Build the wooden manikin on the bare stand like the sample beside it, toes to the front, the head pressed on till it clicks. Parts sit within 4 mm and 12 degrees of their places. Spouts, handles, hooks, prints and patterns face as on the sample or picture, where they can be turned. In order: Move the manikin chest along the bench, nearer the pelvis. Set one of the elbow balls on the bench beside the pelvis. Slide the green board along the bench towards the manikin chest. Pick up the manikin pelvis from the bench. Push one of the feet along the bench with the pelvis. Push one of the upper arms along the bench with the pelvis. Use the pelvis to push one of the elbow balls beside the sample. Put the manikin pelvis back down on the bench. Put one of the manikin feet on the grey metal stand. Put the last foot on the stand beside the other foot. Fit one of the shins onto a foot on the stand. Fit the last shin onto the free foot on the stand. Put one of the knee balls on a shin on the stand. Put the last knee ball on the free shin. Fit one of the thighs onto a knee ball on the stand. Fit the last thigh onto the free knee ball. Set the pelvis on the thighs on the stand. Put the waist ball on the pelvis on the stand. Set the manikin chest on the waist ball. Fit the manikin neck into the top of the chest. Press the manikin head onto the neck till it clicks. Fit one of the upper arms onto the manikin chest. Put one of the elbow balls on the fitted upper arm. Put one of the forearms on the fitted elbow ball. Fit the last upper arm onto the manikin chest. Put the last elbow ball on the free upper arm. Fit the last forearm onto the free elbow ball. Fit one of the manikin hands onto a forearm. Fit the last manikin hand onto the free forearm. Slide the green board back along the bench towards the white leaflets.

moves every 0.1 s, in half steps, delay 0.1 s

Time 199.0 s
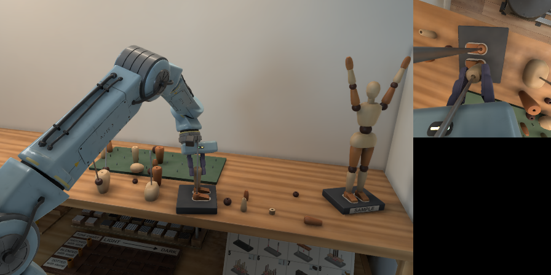C520 R491615479512589457404500473024e465533432

R500500500500500500513
hold
hold
hold
R500498500
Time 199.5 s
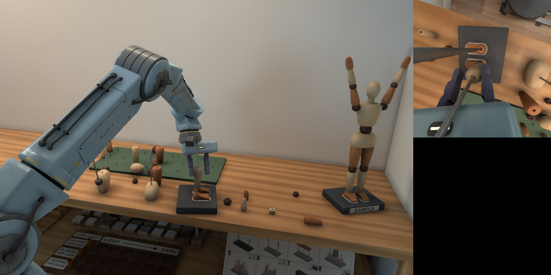C520 R491615479512589457404500473037e465533432

R496486506
R490472513
R480458519500502500500
R469450524500510500500
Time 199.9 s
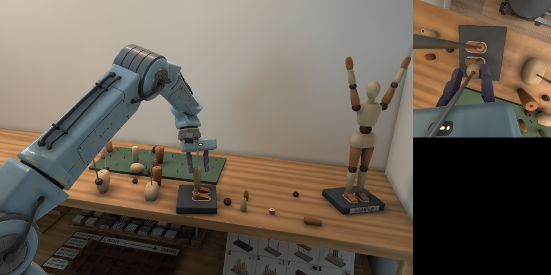C520 R490612480512589457404500473037e464532432

R448454526500524500500
R432462528500540500500
R425472529500556500500
R424478531498568501500
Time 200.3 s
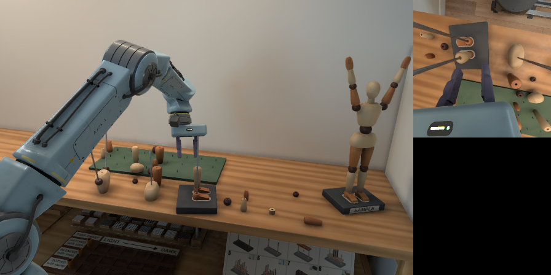C520 R479602485505589455400500490037e458530434

R428484534498572501500
R433488536500570500500e496512510
R438490539501568502500
R443492541499566503500
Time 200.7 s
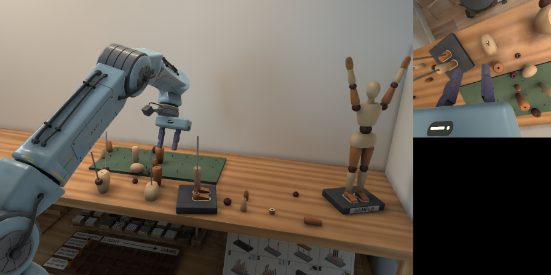C520 R463598493482589459409501541037e454532438

R447494544499564503500
R452496546500560500500
R456498551500560500500
R459500554500560500500
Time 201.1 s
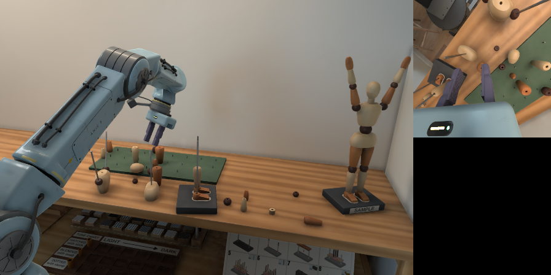C520 R452596502464589471438500578037e453534440

R464500554501560502500
R469502556501560502500
R473506561500560500500
R477508564500562500500
